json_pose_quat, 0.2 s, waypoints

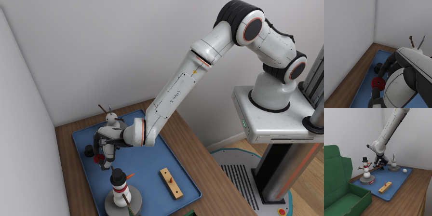R 770 221 76, 43 22 -88, 46 -89 0, 20, tips 24 37 155, 24 94 156, 9 63 94, -14 59 84, -31 58 76. Base. Camera 544 743 814, -2 -74 -67, -100 2 1
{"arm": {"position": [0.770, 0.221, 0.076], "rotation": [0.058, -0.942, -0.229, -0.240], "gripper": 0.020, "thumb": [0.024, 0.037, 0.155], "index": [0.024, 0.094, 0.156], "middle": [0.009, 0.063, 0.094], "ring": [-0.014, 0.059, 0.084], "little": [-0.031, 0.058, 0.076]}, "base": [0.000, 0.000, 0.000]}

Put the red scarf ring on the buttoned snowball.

{"arm": {"position": [0.719, 0.162, 0.156], "rotation": [0.034, -0.960, -0.143, -0.239], "gripper": 0.005, "thumb": [0.024, 0.043, 0.153], "index": [0.025, 0.087, 0.154], "middle": [0.009, 0.064, 0.090], "ring": [-0.014, 0.060, 0.080], "little": [-0.031, 0.059, 0.073]}, "base": [-0.001, 0.000, 0.000]}
